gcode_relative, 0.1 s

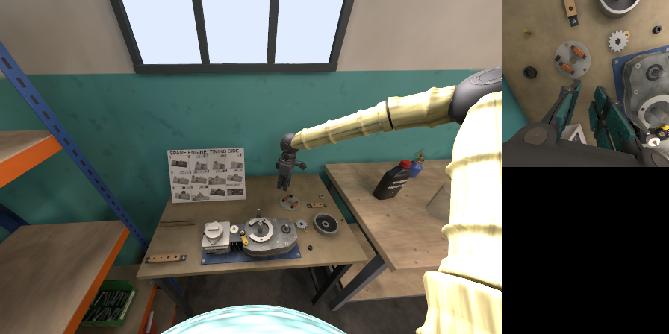R 730 -215 994, -1 1 -100, -86 51 1, 25. Camera 136 -7 1575, 79 -6 -61, -7 -100 0

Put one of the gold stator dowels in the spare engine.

G91 G1 X16.4 Y-18.0 Z-0.2
